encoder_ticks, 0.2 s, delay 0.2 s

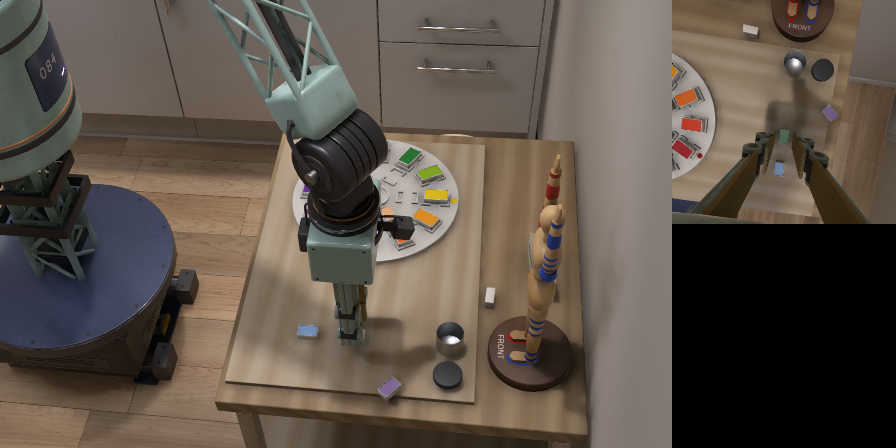R joints 33 58 90 0 32 -33, 755 -469 55, 0 0 -100, 0 -100 0, 33. Torso joints 155. Camera 903 -1215 1129, -14 65 -75, 99 14 -6
2422,2710,3068,2047,2416,1673,33,155

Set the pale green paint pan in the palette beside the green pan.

2421,2722,3067,2046,2405,1675,33,155
